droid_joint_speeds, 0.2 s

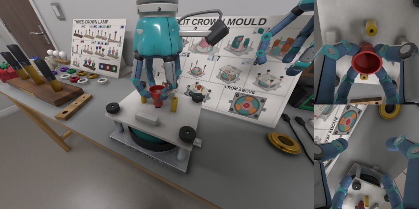R joints 65 67 -52 125 -88 98 110, 370 -257 191, 0 0 -100, -77 63 0, 70, tips 0 -41 123, 42 0 123, 0 42 123, -42 0 123. L joints 109 24 -102 101 -74 59 -62, 366 -2 131, 0 -2 -100, -89 -46 1, 33, tips 0 23 122, 22 0 122, 0 -23 122, -24 0 122. Torso joints 496. Base. Head 0 38. Camera 163 0 251, 78 0 -62, 0 -100 0

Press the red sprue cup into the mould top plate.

[0.00, 0.00, 0.00, 0.00, 0.00, 0.00, 0.00, 0.45, 0.000, 0.000, 0.000, 0.000, 0.000, 0.000, 0.000, 0.000, 0.000, 0.000, 0.000, 0.000, -0.03, -0.03, -0.03, -0.02, -0.04, -0.03, 0.01, 0.86, 0.000, 0.000, 0.000, 0.000, 0.000, 0.000, 0.000, 0.000, 0.000, 0.000, 0.000, 0.000, 0.000, 0.000, 0.000, 0.00, 0.00, 0.00]
